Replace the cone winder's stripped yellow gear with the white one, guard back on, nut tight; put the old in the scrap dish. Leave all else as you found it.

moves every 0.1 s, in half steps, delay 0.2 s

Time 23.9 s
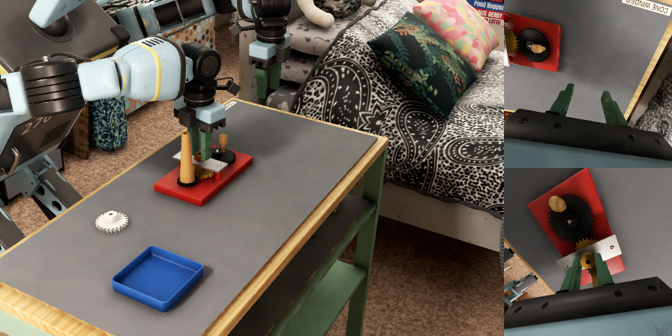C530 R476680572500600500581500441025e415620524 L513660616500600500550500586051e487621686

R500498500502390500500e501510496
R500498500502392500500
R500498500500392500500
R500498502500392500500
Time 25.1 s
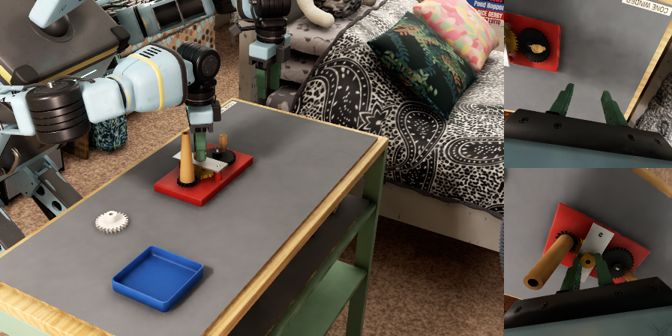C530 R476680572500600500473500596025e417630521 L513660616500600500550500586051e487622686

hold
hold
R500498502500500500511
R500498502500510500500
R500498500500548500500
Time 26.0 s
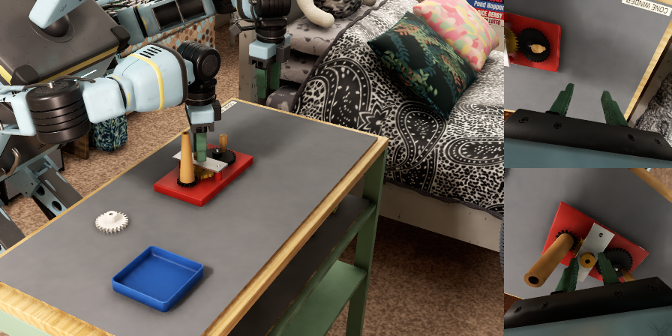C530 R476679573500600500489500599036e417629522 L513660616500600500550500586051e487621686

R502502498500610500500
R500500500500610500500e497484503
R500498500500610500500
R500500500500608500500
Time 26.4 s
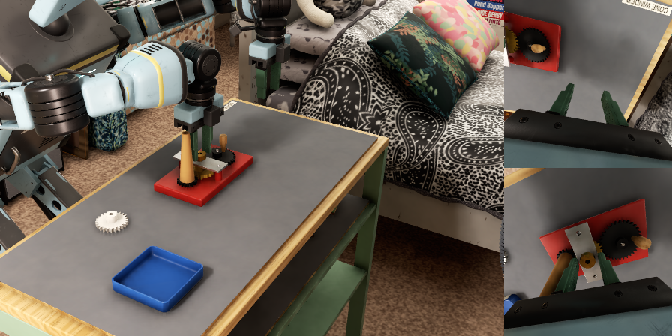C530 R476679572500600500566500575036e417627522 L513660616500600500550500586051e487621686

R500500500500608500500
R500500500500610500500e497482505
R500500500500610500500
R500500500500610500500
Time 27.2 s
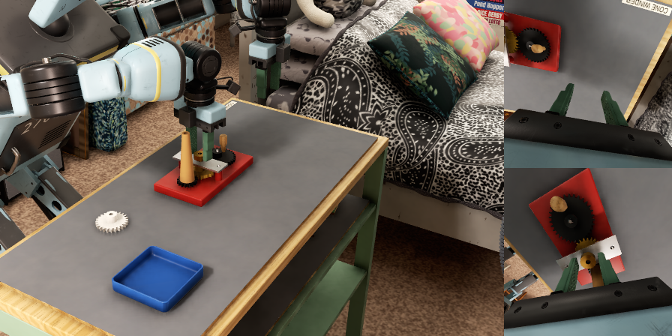C530 R476679573500600500568500426036e415619524 L513660616500600500550500586051e487621686

R500500500500610500500e494476509
R500500500498610500500
R500498500498608500500
R500500500500608500500
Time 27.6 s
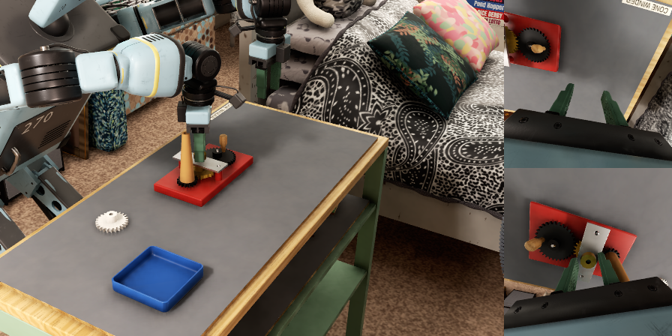C530 R476679573500600500490500400036e414615526 L513660616500600500550500586051e487621686

R500500498500610500500e493474514
R500500498500610500500
R500500500500610500500
R498500500500610502500
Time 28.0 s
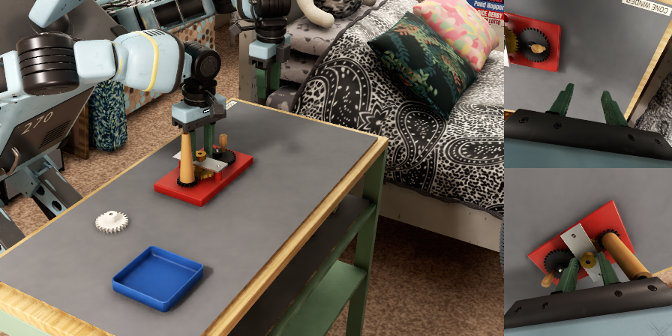C530 R476679572500600500420500440036e413610529 L513660616500600500550500586051e487621686

R500500500500602502500
R500500500500562500500
R500500500500520500500
hold
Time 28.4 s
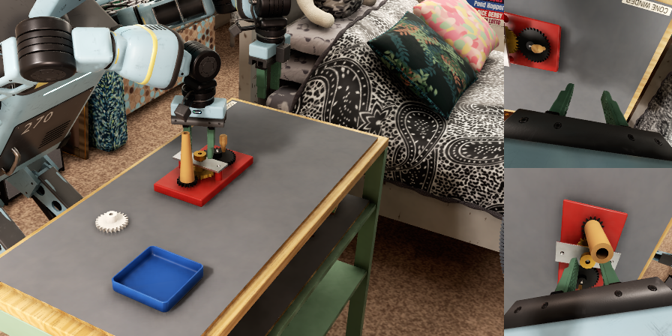C530 R476679572500600500402500518036e412605532 L513660616500600500550500586051e487621686

R500500500500500500464
hold
hold
hold
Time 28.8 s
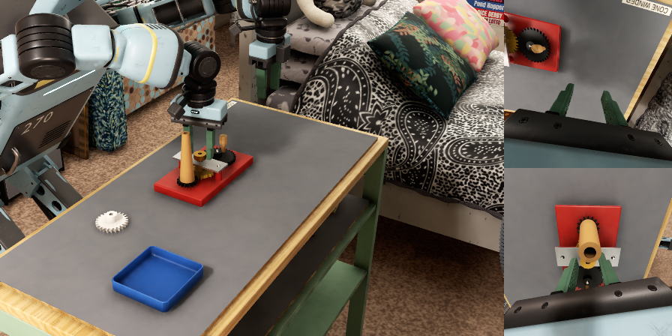C530 R476679572500600501404500527032e412604533 L513660616500600500550500586051e487621686

hold
hold
R500500502500452500500e509532476
R500500502500406500500e513552463
R500498500500392500500
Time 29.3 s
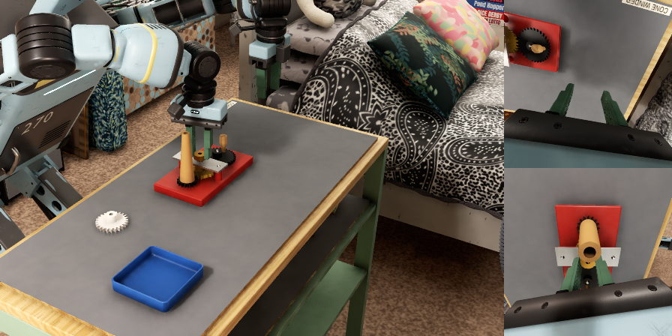C530 R476679572500600500402500522025e412604533 L513660616500600500550500586051e487621686

R500498500502390500500
R500498500502390500500
R500498502502390500500
R500498502502390500500
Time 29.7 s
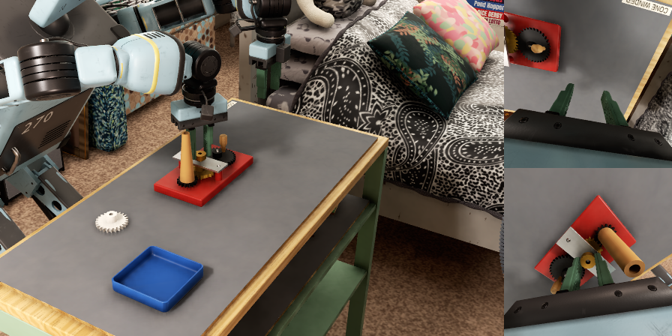C530 R476679572500600500418500443025e414613527 L513660616500600500550500586051e487621686

R500498502502390500500
R500498500502390500500e503514493
R500498500502390500500
R500498500502390500500
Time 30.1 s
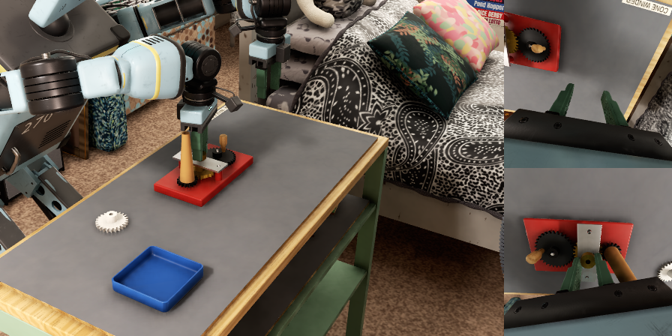C530 R476679572500600500487500401025e415619524 L513660616500600500550500586051e487621686

R500498500502390500500
R500498500502390502500
R500498500500390502500
R500498500500390500500e502510498
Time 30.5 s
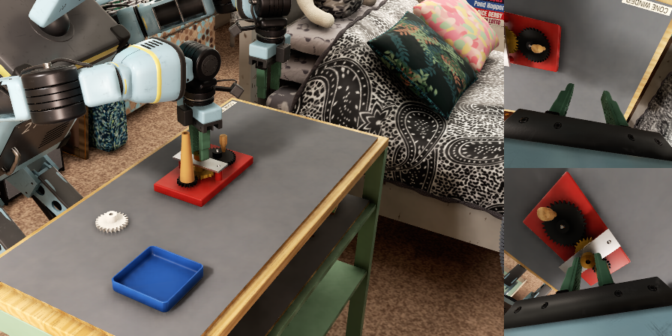C530 R476679572500600499565499424025e416622523 L513660616500600500550500586051e487621686

R500498500500390502500
R500498500500394502500e500502500
R500498500500394502500
R500498500500392500500
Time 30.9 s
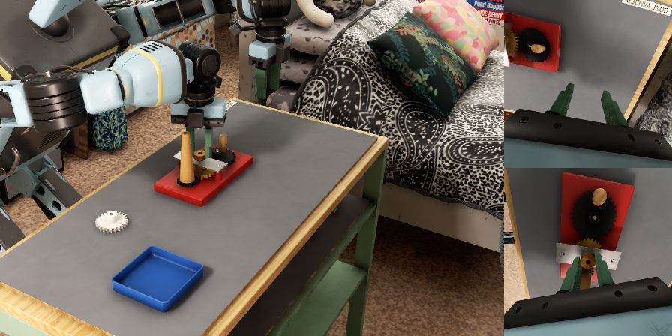C530 R476679572500600500600500497025e417626522 L513660616500600500550500586051e487621686

R500498500500392500500e502510498
R502498500500392502500
R502498500500390502500
R502498500500390500500
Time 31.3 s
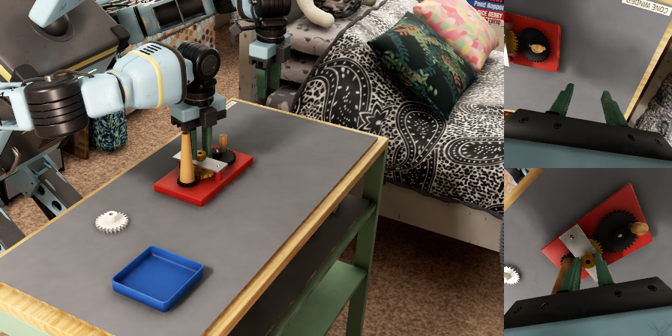C530 R476679572500600500571500571025e417627522 L513660616500600500550500586051e487621686

R502498500500390500500e502504502
R502498502500390500500
R502498502500396500500
R502498502500432500500
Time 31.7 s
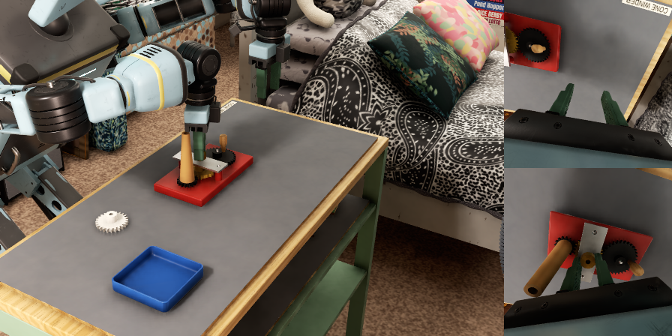C530 R476679572500600500494500600025e417630522 L513660616500600500550500586051e487621686

R502498502500474500500
hold
hold
R500500500500500500500
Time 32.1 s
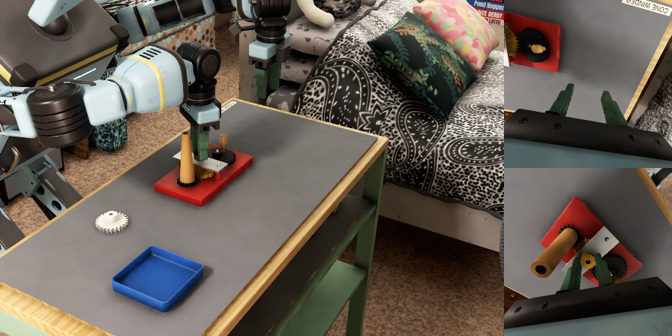C530 R476679572500600500455500589025e418631521 L513660616500600500550500586051e487621686

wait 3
R500500502500502500511
R500498502500510500500
R500498502500548500500
R500500500500588500500
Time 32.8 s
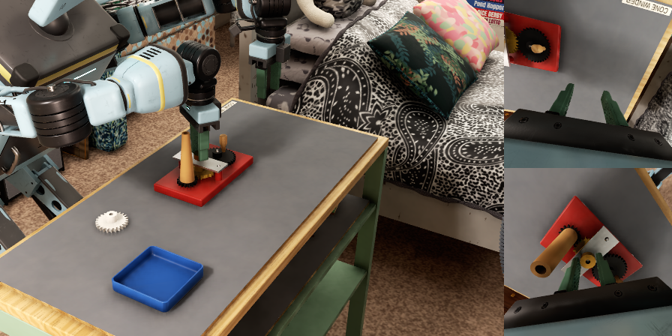C530 R476679573500600500456500590035e418631521 L513660616500600500550500586051e487621686

R500500500500606500500
R500500500500610500500
R500500500500610500500e496484501
R500500500500610500500
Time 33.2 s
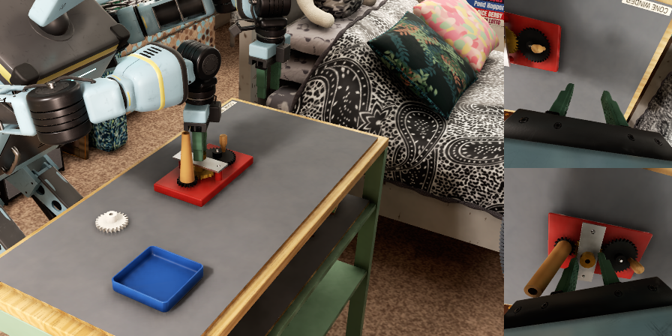C530 R476679573500600500520500598036e418630522 L513660616500600500550500586051e487621686

R500500500500610500500
R500502500500610500500
R500500500500610500500
R500500500500610500500e497484503
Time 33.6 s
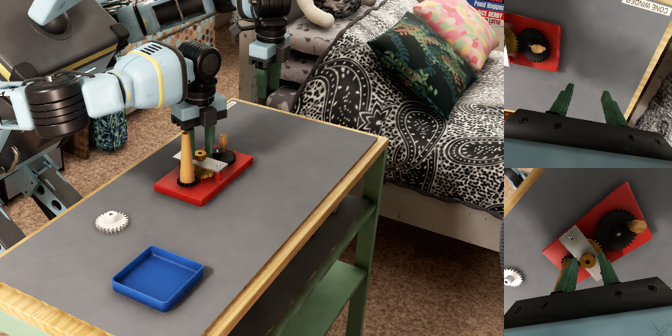C530 R476679573500600500586500551036e417628522 L513660616500600500550500586051e487621686

R500500500500608500500
R500500500500608500500
R500498500500610500500
R500500500500610500500e495480503
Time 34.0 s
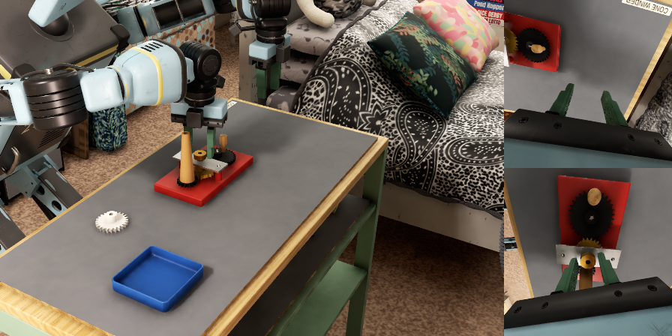C530 R476679573500600500595500470036e417625523 L513660616500600500550500586051e487621686

R500500500500610500500
R500500500498610500500
R498500500498610500500
R500500500500610500500
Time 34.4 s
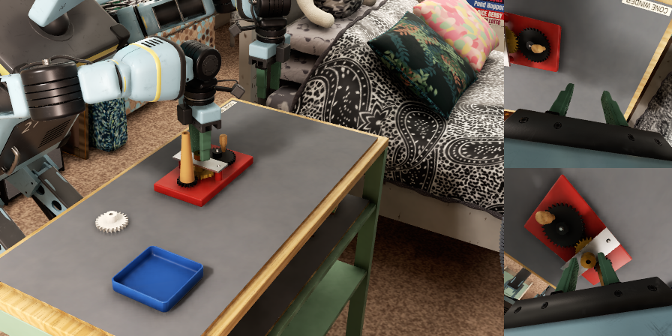C530 R476679573500600500542500409036e416621523 L513660616500600500550500586051e487621686

R500500500500608500500e493476508
R500500500500608500500
R500498500500610500500
R500500500500610500500
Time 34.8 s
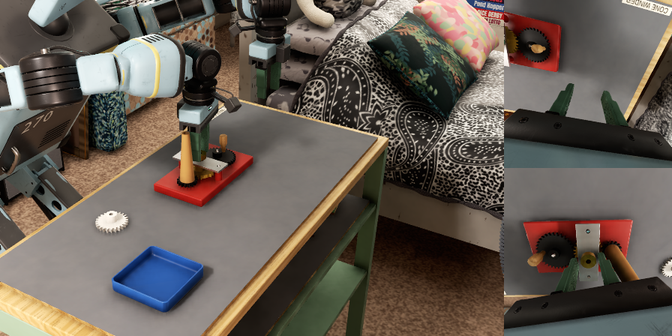C530 R476679573500600500461500408036e415617525 L513660616500600500550500586051e487621686

R500500500498608500500
R500500500498610500500e493472516
R500500500500610500500
R500500500500602500500
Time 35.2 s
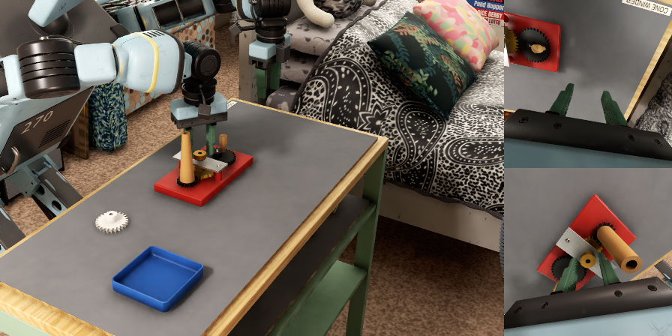C530 R476679573500600500405500468036e414612527 L513660616500600500550500586051e487621686

R500500500500562500500
R500500500500522500500
hold
R500500500500500500464
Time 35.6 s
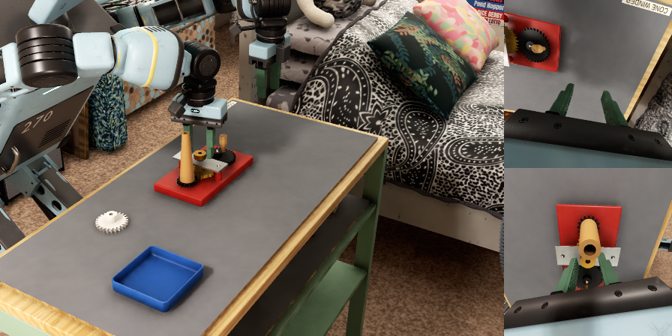C530 R476679573500600500403500526036e413608530 L513660616500600500550500586051e487621686

hold
hold
hold
hold
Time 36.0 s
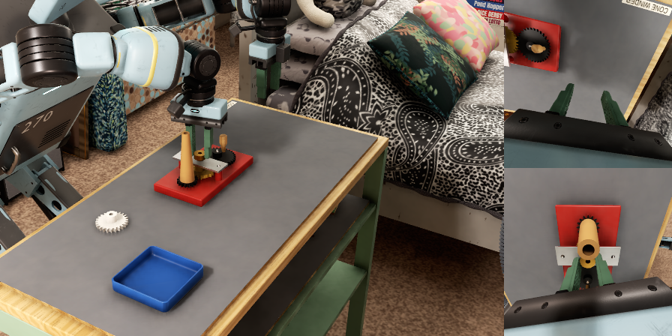C530 R476679573500600500404500527025e413607530 L513660616500600500550500586051e487621686

hold
R500500500500452500500
R500500500500406500500
R500500500500392500500
R500500500500390500500e503520487
R500500500500390500500
